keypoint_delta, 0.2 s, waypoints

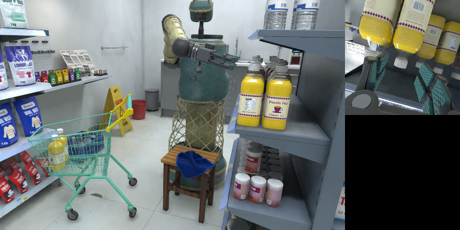R 251 84 1035, 91 22 -35, 36 0 93, 66. Base. Camera 1195, 1 29 96, 100 -2 0

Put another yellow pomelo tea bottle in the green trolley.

R521502493500496497501497497
